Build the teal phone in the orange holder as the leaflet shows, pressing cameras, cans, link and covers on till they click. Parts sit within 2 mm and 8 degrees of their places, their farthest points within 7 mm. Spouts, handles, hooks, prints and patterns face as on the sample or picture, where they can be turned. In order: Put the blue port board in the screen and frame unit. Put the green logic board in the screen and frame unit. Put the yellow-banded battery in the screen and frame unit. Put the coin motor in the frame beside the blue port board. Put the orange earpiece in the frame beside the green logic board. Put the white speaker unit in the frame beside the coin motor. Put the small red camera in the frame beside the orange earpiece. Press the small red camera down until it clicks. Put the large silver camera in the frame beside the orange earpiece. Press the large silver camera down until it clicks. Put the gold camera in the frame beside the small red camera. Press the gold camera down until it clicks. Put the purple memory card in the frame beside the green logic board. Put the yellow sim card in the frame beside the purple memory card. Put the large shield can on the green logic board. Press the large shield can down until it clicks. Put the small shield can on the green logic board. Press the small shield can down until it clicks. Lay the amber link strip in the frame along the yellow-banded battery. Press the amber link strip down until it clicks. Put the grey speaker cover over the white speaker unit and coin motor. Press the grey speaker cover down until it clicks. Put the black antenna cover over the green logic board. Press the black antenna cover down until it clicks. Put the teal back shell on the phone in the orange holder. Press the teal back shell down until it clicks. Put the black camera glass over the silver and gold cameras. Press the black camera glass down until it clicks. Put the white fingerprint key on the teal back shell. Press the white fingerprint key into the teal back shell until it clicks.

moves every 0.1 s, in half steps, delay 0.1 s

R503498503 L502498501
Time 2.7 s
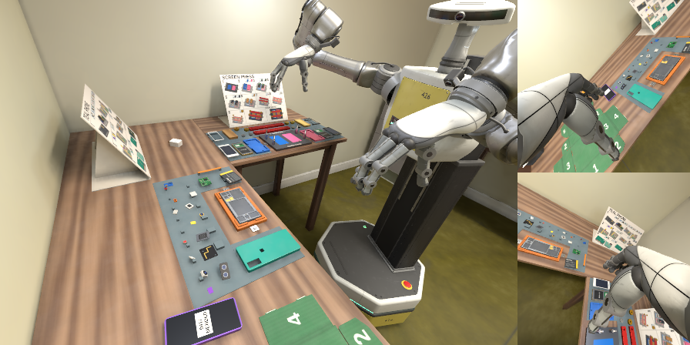C533 R536555473500600500401500484104t509490633i525612635m507613635r489613631e560533560 L566559334500600500599500517104t509510633i525388635m506387635r489387631e658557304

R503494503 L503494503
R501484502e499488498 L503482503e496484501
R501468502e499472498 L502468501e496470501
R503454503e499460498 L502454501e496458501
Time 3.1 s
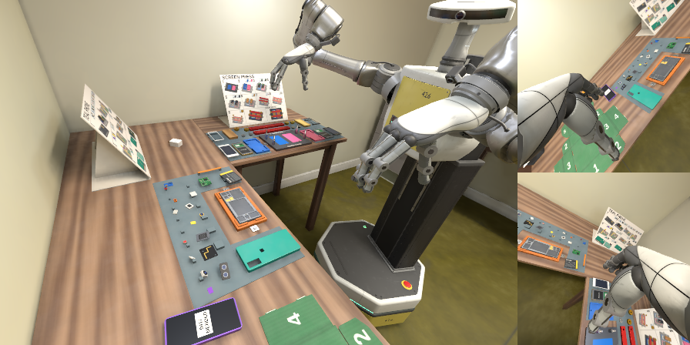C533 R535553473500600500401500484104t509490633i525612635m507613635r489613631e560531560 L566557334500600500599500517104t509510633i525388635m506387635r489387631e658556304

R503448503e499456498 L503446503e494452500
R503454503e499460498 L503452503e494456500
R501464502e499466498 L501462502e496464501
R501468502e498470501 L501466502e496468501
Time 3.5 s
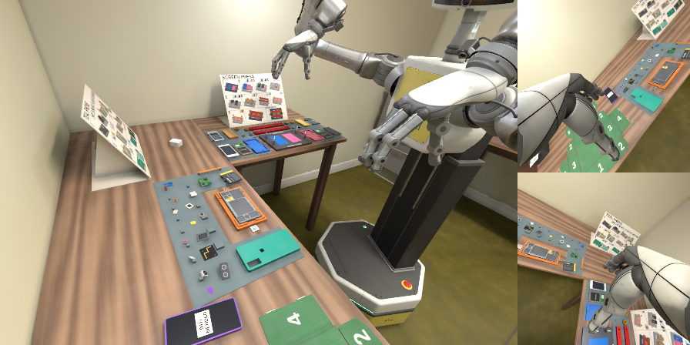C533 R536544473500600500401500484104t509490633i525612635m507613635r489613631e560522559 L566548334500600500599500517104t509510633i525388635m506387635r489387631e658546304

R501460502e498464501 L502458501e496462501
R503454503e500458500 L503452503e498456501
R503456503e500462500 L503458503e498460501
R503464503e500468500 L503464503e496466501
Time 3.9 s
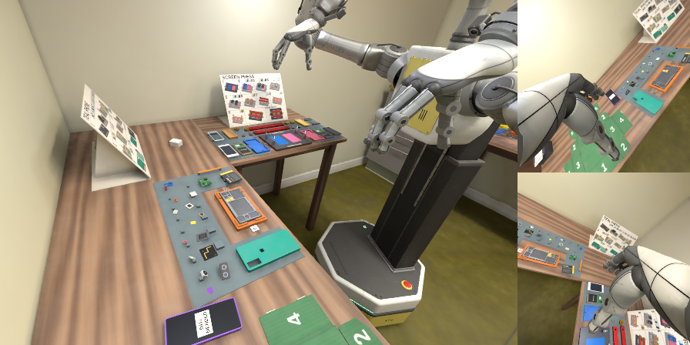C533 R536535473500600500401500484104t509490633i525612635m507613635r489613631e560514559 L566539334500600500599500517104t509510633i525388635m506387635r489387631e658538304

R502468501e498470501 L502466501e496470501
R502462501e498464501 L501460502e496462501
R503460503e498462501 L503460503e498460501
R503470503e499468502 L503470503e500468500
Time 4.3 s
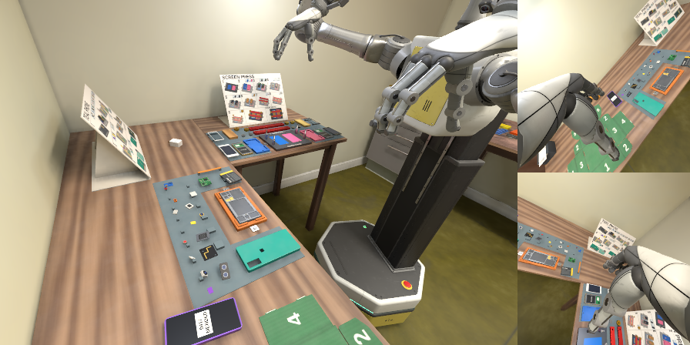C533 R536527473500600500401500484104t509490633i525612635m507613635r489613631e560507559 L566532334500600500599500517104t509510633i525388635m506387635r489387631e658531304

R503486503 L503484503
R501496502
hold
hold
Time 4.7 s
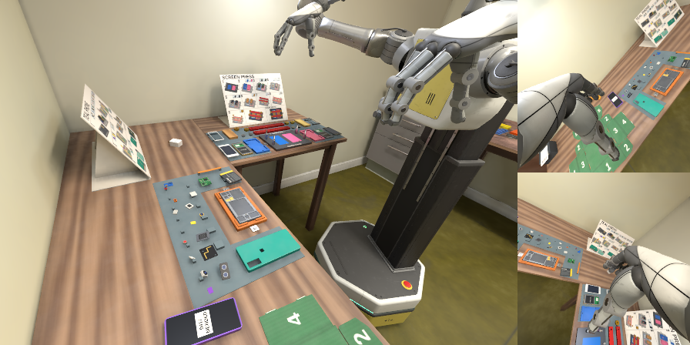C533 R536525473500600500401500484104t509490633i525612635m507613635r489613631e560502560 L566529334500600500599500517104t509510633i525388635m506387635r489387631e658527304

hold
hold
B504499503
B511498508
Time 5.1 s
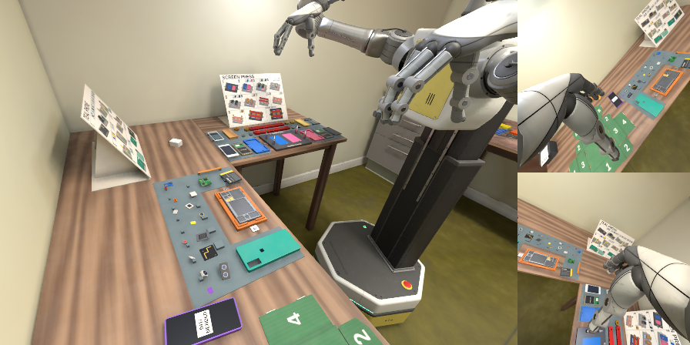C533 R536525473500600500401500484104t509490633i525612635m507613635r489613631e560502560 L566529334500600500599500517104t509510633i525388635m506387635r489387631e658526304

B520497514
B528496519
B536495524
B542495529
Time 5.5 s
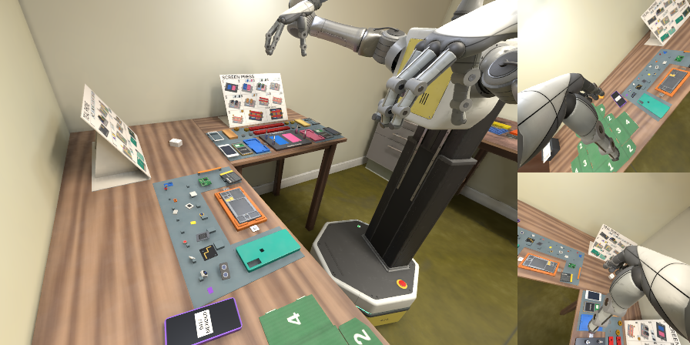C533 R526525467500600500402500479104t509490633i525612635m507613635r489613631e549502555 L563529329500600500598500521104t509510633i525388635m506387635r489387631e656526304

B548494533
B552493536
B555493538
B556493539
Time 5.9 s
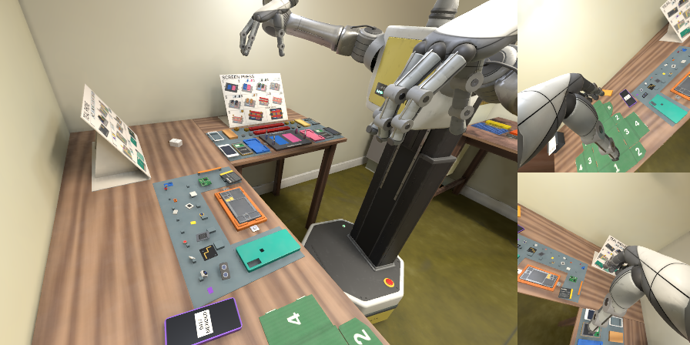C533 R506525451500600500405500470104t509490633i525612635m507613635r489613631e521502542 L556529318500600500595500531104t509510633i525388635m506387635r489387631e651526302

B557493539
B556493539
B553494537
B549494534
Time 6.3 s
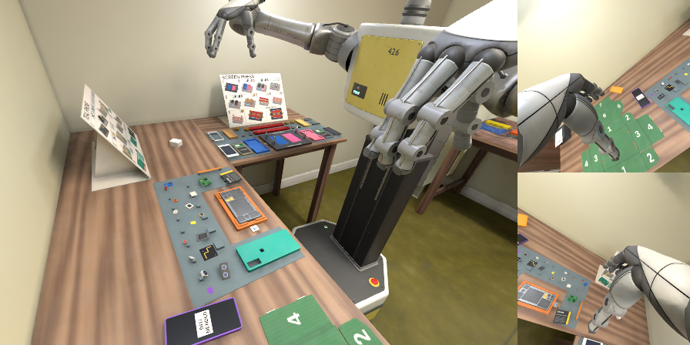C533 R484525430500600500409500459104t509490633i525612635m507613635r489613631e489502522 L549529303500600500591500541104t509510633i525388635m506387635r489387631e646527298

B543494530
B537495526
B530496520
B522497515
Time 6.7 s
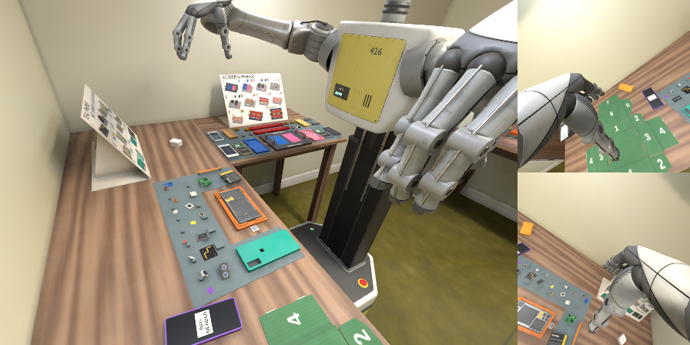C533 R470525413500600500413500452104t509490633i525612635m507613635r489613631e466502504 L545529292500600500587500549104t509510633i525388635m506387635r489387631e643527295

B513498509
hold
hold
hold
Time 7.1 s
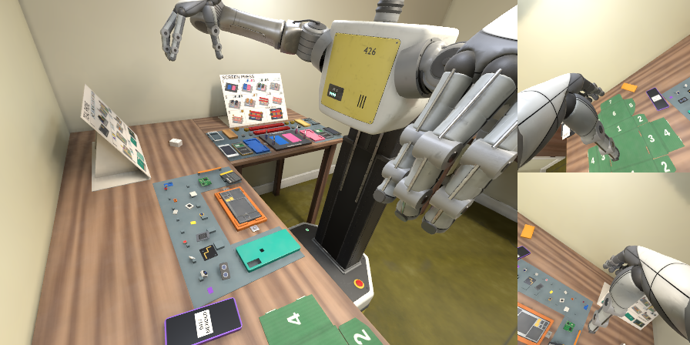C533 R466525408500600500414500450104t509490633i525612635m507613635r489613631e458502498 L544529289500600500586500551104t509510633i525388635m506387635r489387631e641526294

hold
hold
hold
hold
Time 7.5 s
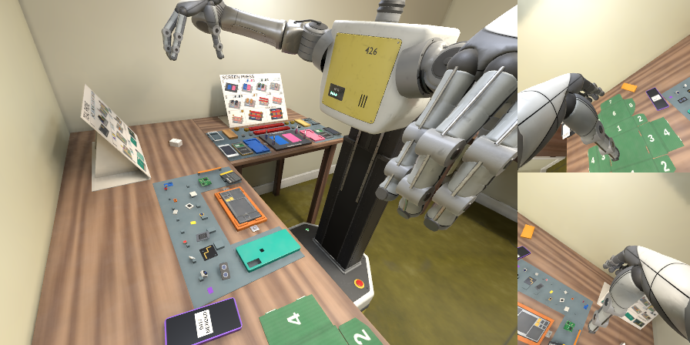C533 R467525408500600500414500450104t509490633i525612635m507613635r489613631e459502498 L544529289500600500586500550104t509510633i525388635m506387635r489387631e641526294

hold
hold
R503500503499500498500
R508506500498500494500
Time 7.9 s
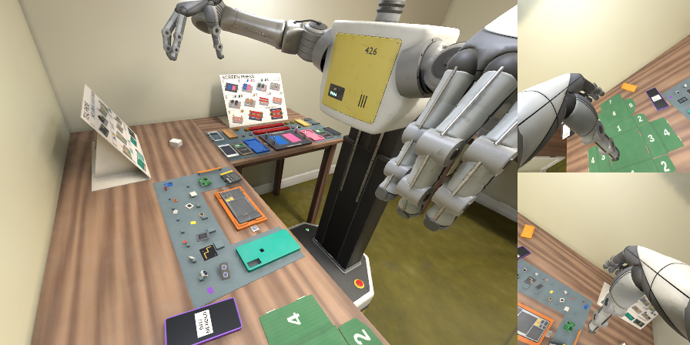C533 R467525408500600500414500450104t509490633i525612635m507613635r489613631e459502498 L545529289500600500586500550104t509510633i525388635m506387635r489387631e641526294

R520512497497498488500e499506502
R534520495492498479500e500506508
R548524493489500470500e499510513
R562528493489502460500e499516511
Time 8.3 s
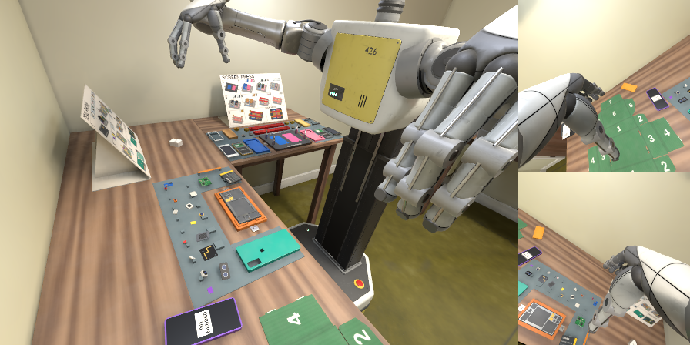C533 R471527407508600498414506449104t509490633i525612635m507613635r489613631e459503498 L544529289500600500586500550104t509510633i525388635m506387635r489387631e641526294

R574526492487504447500e500516515
R587522490487508437500e499520519
R595512490486514427500e501520518
R601498488487520416500e501524525
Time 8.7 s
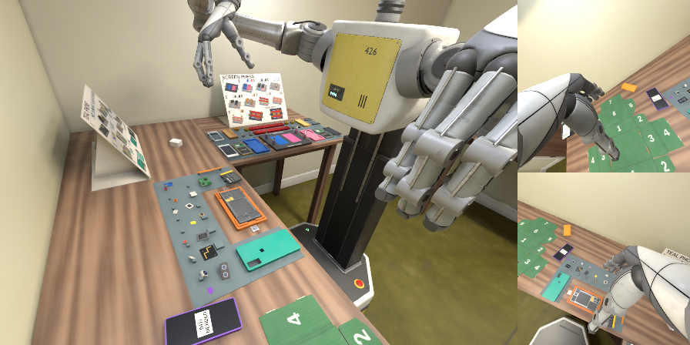C533 R490533404547587487421536451104t509490633i525612635m507613635r489613631e459506501 L544529289500600500586500551104t509510633i525388635m506387635r489387631e641526294

R596480488490528405500e503526524
R585462485496538395500e504526528
R564444478504546389500e503526526
R535432469510554381500e504530530
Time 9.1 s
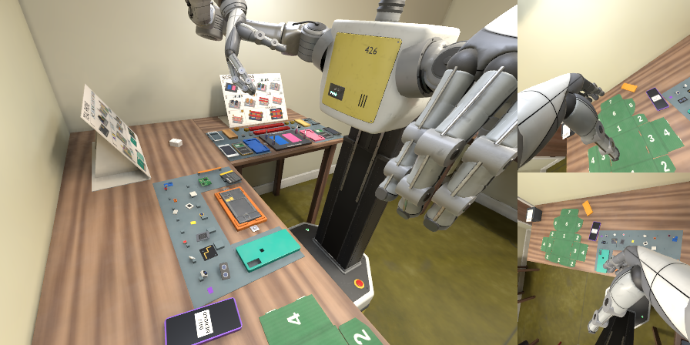C533 R509528400583547471445574461104t509490633i525612635m507613635r489613631e459510506 L544529289500600500586500551104t509510633i525388635m506387635r489387631e641526294

R499428461519562374500e506530529
R460436455526566370500e507530533
R420454452532570369500e507528533 Le498502499
R383484452540574368500e507530533
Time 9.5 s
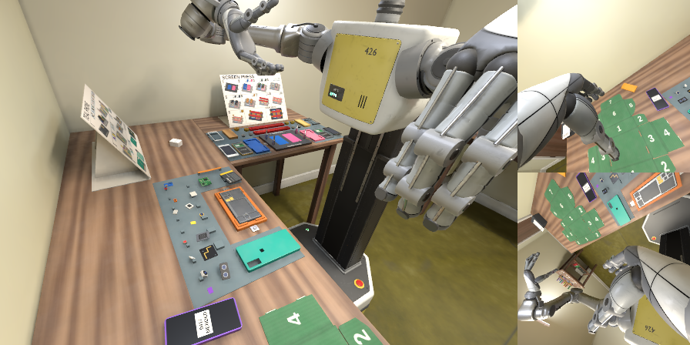C533 R508510389567473431523596484104t509490633i525612635m507613635r489613631e460514512 L544529289500600500586500550104t509510633i525388635m506387635r489387631e641527294

R355520457548576366500e509526533
R341566472550576368500e509528531
R335608490553578369500e509524531
R344646515556578372500e511518532
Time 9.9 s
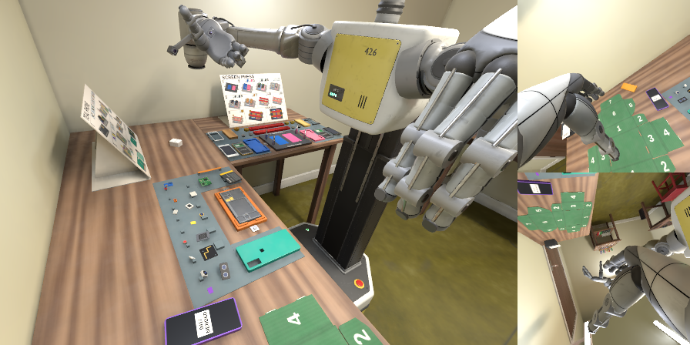C533 R474517379490475404586546479104t509490633i525612635m507613635r489613631e462519519 L544529289500600500586500551104t509510633i525388635m506387635r489387631e641527294

R368678539557576378500
R393692563557574386500
R424698584557572393500
R455692598555568401500e511508524
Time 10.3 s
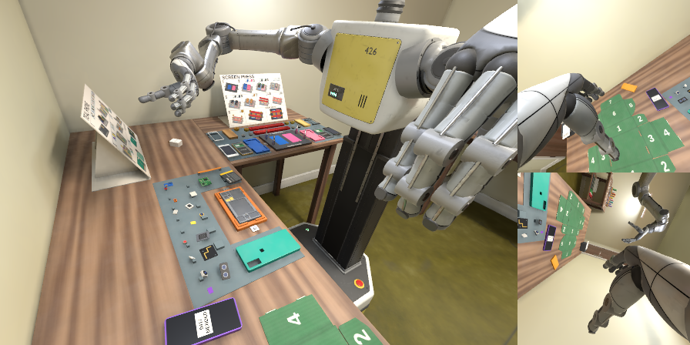C533 R448551386450534421582491444104t509490633i525612635m507613635r489613631e465523525 L544529289500600500586500550104t509510633i525388635m506387635r489387631e641527294

R484680606552562411500e510508520
R507660608549556422500e509508518
R523636604545550431500e509506516
R533610595542542441500
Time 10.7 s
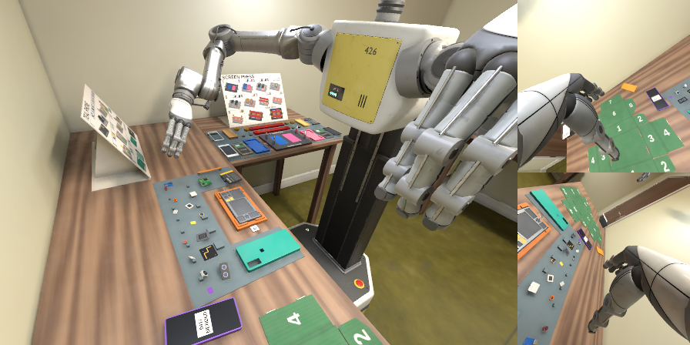C533 R444594411468590470531480407104t509490633i525612635m507613635r489613631e467525530 L544529289500600500586500551104t509510633i525388635m506387635r489387631e641527294

R535586582535536453500
R533562566528528465500
R526542549520520474500
R516524529512512484500
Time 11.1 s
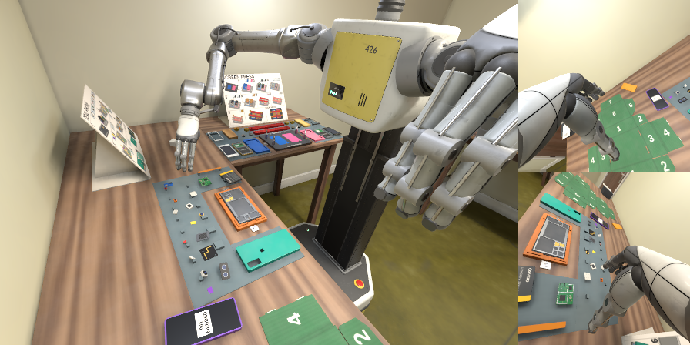C533 R452612428495600496504496400104t509490633i525612635m507613635r489613631e469525533 L544529290500600500586500550104t509510633i525388635m506387635r489387631e641526294

R508508512
hold
R502498501502500499500
hold
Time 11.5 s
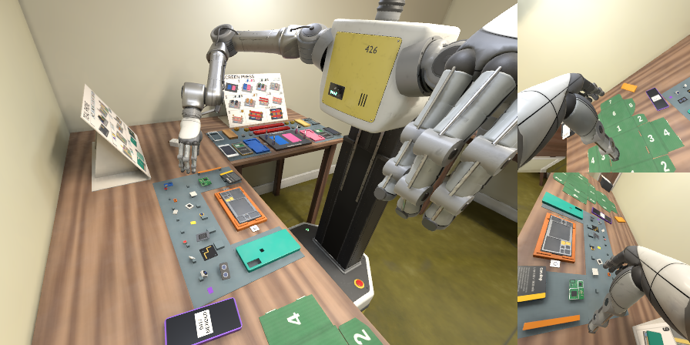C533 R454614431500600500500500400104t509490633i525612635m507613635r489613631e469525534 L544529289500600500586500550104t509510633i525388635m506387635r489387631e641526294

hold
L499502502
L489510505500504500500
L476526509502510499500e484508496
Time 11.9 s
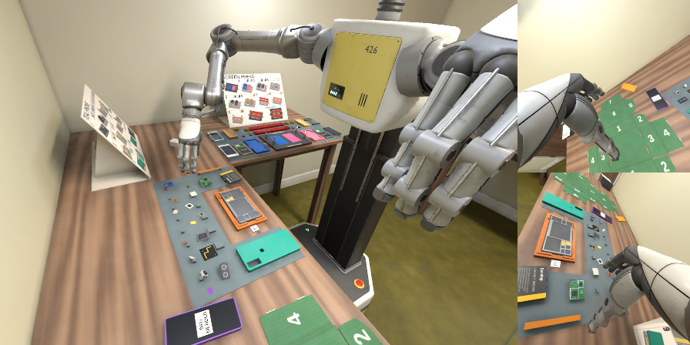C533 R454614431500600500500500400104t509490633i525612635m507613635r489613631e469525533 L544530290500600500586500550104t509510633i525388635m506387635r489387631e641526294

L461542511502514499500e480512495
L449560516502518499500e469520494
L437574526502524501500e463526494
L427590537502530501500e461530494
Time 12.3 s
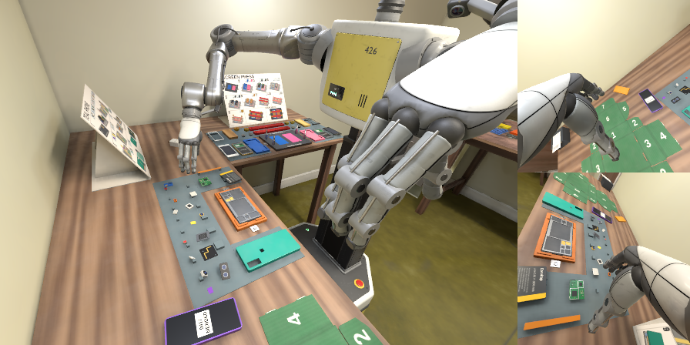C533 R454614431500600500500500400104t509490633i525612635m507613635r489613631e469525533 L535540292502600502592498540104t509510633i525388635m506387635r489387631e637529293

L422602549502534501500e451530495
L421612559501538502500e447530496
L422620572501540502500e443532497
L428624583501542502500e444536499
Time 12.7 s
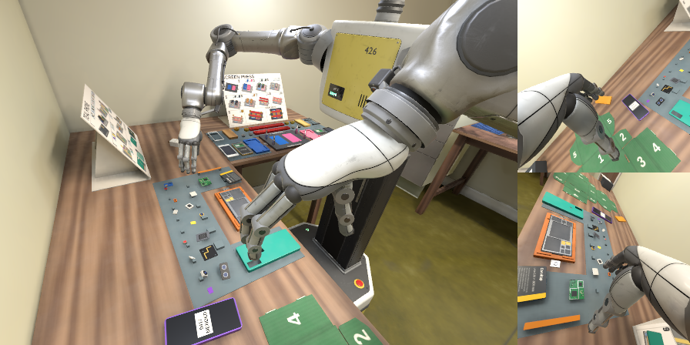C533 R454614431500600500500500400104t509490633i525612635m507613635r489613631e469525533 L518562302503600502599497516104t509510633i525388635m506387635r489387631e628534292

L439624592501544504500e444532501
L450622597499544504500e447528502
L463616600499544504500e445522503
L475608596499542504500e447518504
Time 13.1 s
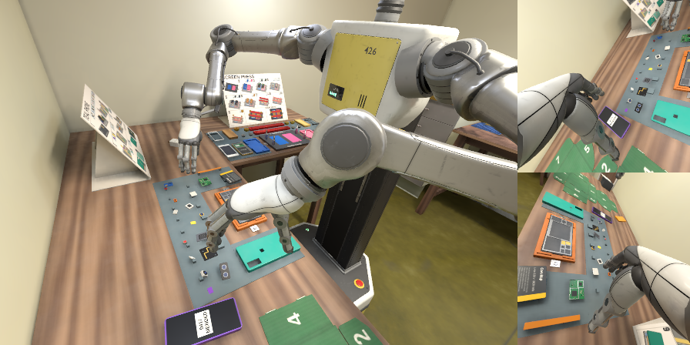C533 R454614431500600500500500400104t509490633i525612635m507613635r489613631e469525533 L506588321503600501599497485104t509510633i525388635m506387635r489387631e616540292

L487598589499538504500e454516505
L497584580499534504500e460512505
L504568567501530504500e466510505
L508552550501524502500e472504504
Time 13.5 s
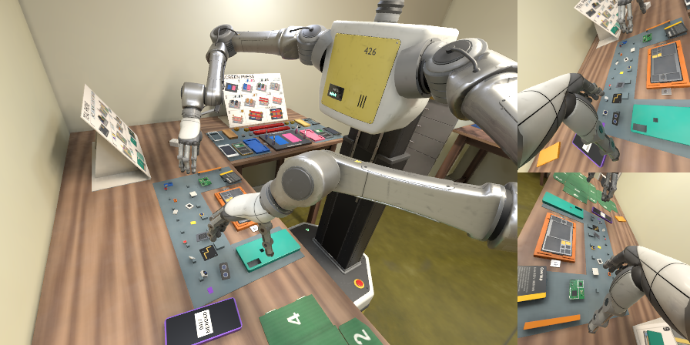C533 R454614431500600500500500400104t509490633i525612635m507613635r489613631e469525534 L503607338501600500591499459104t509510633i525388635m506387635r489387631e606543293

L508536535501516502500e478506504
L505518519501508502500e488506503
L505506509e494502502
hold
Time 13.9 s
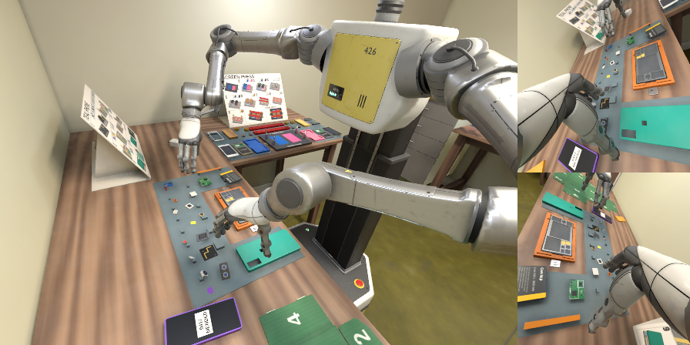C533 R454614431500600500500500400104t509490633i525612635m507613635r489613631e469525534 L504614344500600500587500450104t509510633i525388635m506387635r489387631e603544294

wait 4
L502498501
hold
L504498501
hold
L502498501
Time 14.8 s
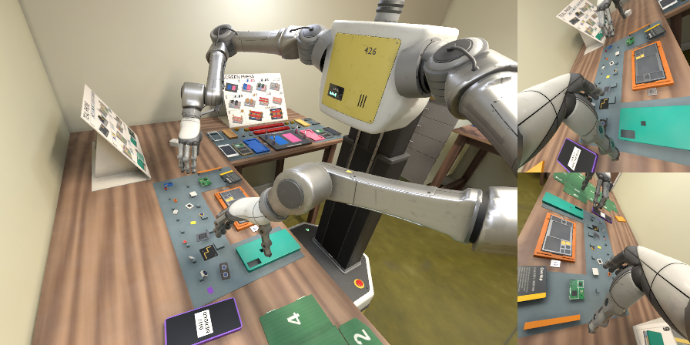C533 R454614431500600500500500400104t509490633i525612635m507613635r489613631e469525533 L504614345500600500587500451104t509510633i525388635m506387635r489387631e603544294

hold
Ri498500500m499491500r500497500
Ri496500500m499468493r499473500
Ri493500500m499444471r499442481
Ri494500500m501449453r500438454
Ri496500500m502469455r501462446
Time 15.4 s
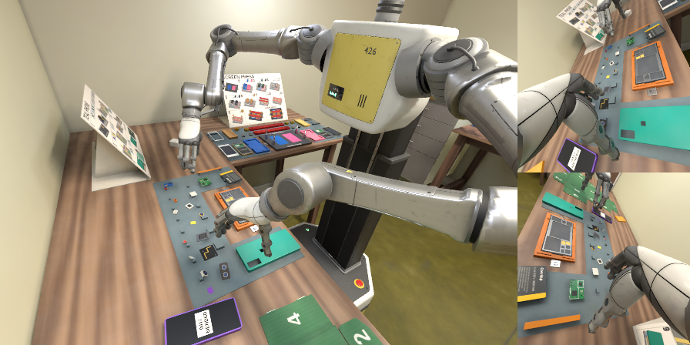C533 R454614431500600500500500400089t509490633i521612635m505578627r487583629e469525533 L504614345500600500587500451104t509510633i525388635m506387635r489387631e603544294

Rr502487464
Rm500497490
Rr501499493
R498502501500498500500t500504501i499498501
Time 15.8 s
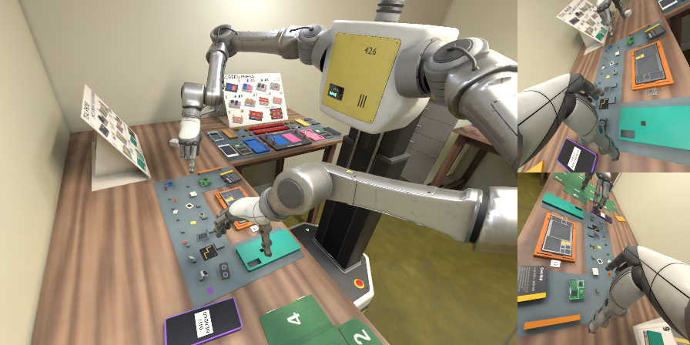C533 R454614431500600500500500400073t509490633i517610635m507547582r489543576e469525534 L504614345500600500587500451104t509510633i525388635m506387635r489387631e603544294

R486510496499492498500t501507501i499495501m500500499
R471520492501486496500t502510500i500492500
R450532485502480493500t502510500i500490500
R434538481502474491500t502510500i500490500
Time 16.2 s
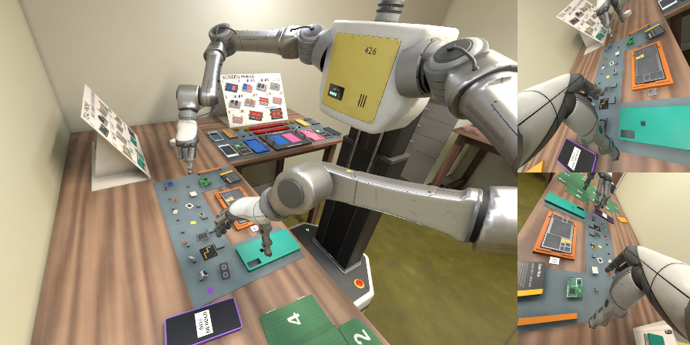C533 R450616430502600500505500400062t510497634i516605636m506547580r490543572e467524530 L504614345500600500587500451104t509510633i525388635m506387635r489387631e603544294

R427538475501468489500t502510497i500490496
R427534475501468487500t502510494i500490493
R440526479499472490500t503510491i500490490
R456522485500478494500t502510491i500491492
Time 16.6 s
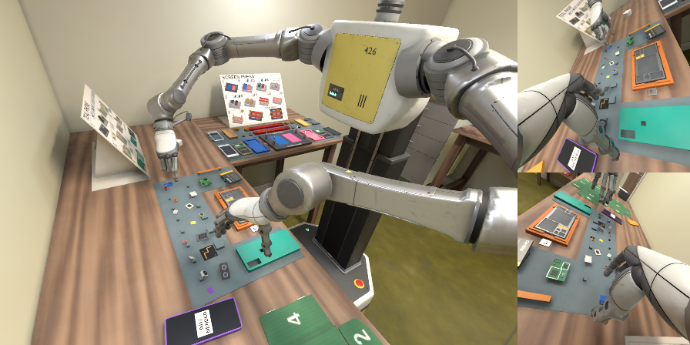C533 R435625426510600502526500403042t512511631i516590632m506547580r490543572e462533514 L504614345500600500587500451104t509510633i525388635m506387635r489387631e603544294

R478520494501486496500t502510494i500490495
R493518498501492498500t502509497i501490498
R499510502i501491499
R501502502501498502500
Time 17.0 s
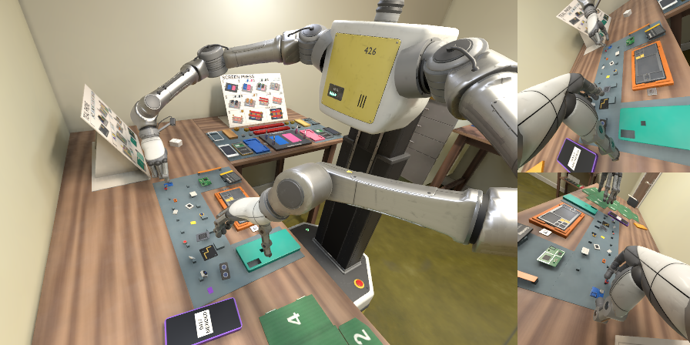C533 R430629423514599503537498407023t515523622i517578624m506547580r490543572e461541503 L504614345500600500587500450104t509510633i525388635m506387635r489387631e603544294

R501498502t501503500i501495500
Rt501504500
hold
Rt501504500i500499500
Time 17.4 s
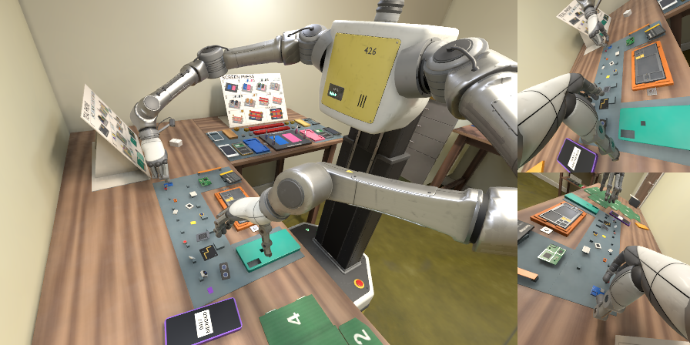C533 R429630424513599504538498407015t516527622i518571624m507547580r490543572e461542503 L504614345500600500587500451104t509510633i525388635m506387635r489387631e603544294

R504496501i500496499r500500499
Rt500501500i500499500
Rt500501500i500498500
Ri500501500
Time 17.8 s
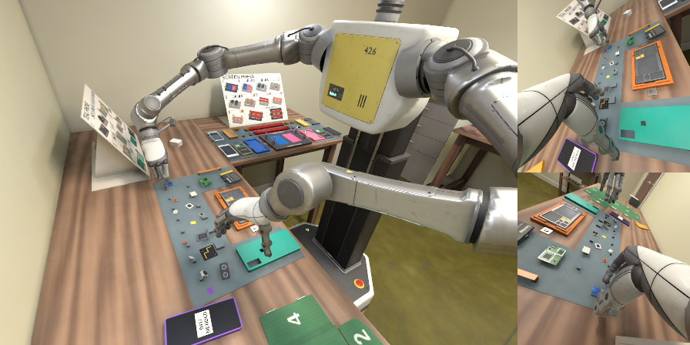C533 R430630423513599504538498407010t517531622i518569624m507547580r490543571e461541503 L504614345500600500587500451104t509510633i525388635m506387635r489387631e603544294

Rr500500501
R502498501
R503506503
R505518503
R505526503
R505526503
R504518501
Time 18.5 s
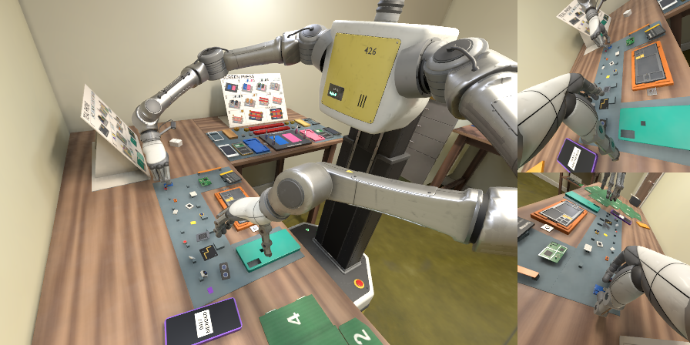C533 R430632424513599504538498407010t517532622i518569623m507547580r490543572e461544503 L504614345500600500587500451104t509510633i525388635m506387635r489387631e603544293

R504512501
R504506501
R502502501
hold
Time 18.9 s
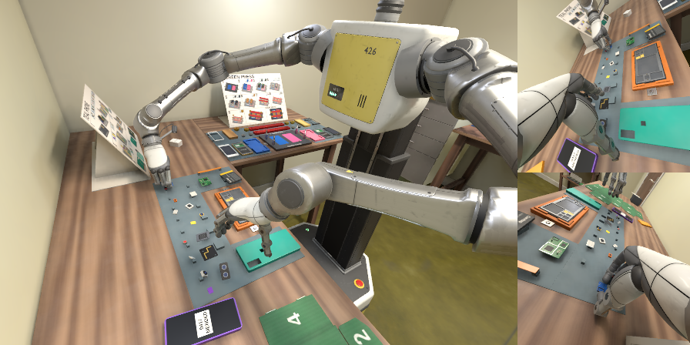C533 R430636424513599504538498407010t517532622i518569623m507547580r490543572e462546502 L504614345500600500587500451104t509510633i525388635m506387635r489387631e603544294

hold
Rt500502500i500499500
Rt501504500i500496500
hold
Rt501504500i500496500
Rt500504500i500496500
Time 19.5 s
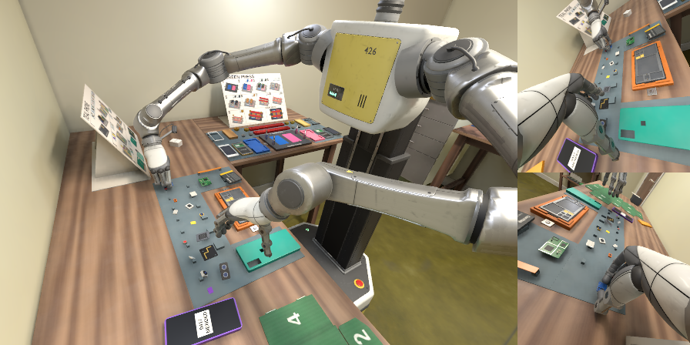C533 R430636424513599504538498407006t517535622i518567623m507547580r490543572e462546502 L504614345500600500587500451104t509510633i525388635m506387635r489387631e603544294

Rt500501500i500499500r500500499
Rm500500498r500501498
Rm500500497r500500497
Rr500501497
